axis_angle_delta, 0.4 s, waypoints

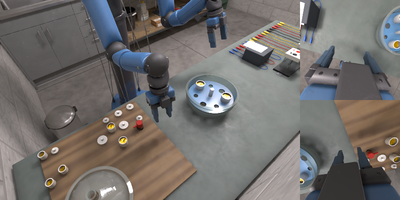R 581 -300 114, 16 -5 -99, -35 -94 -1, 45. L 508 209 184, 39 0 -92, 0 -100 0, 94. Base. Camera 850 -601 663, -49 44 -75, 71 70 -5

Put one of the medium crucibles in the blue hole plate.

right position: -6.2 -14.2 -2.7; rotation: -0.04 0.00 -1.00 7.9
left position: 0.0 0.0 0.0
base: 0.0 0.0 0.0
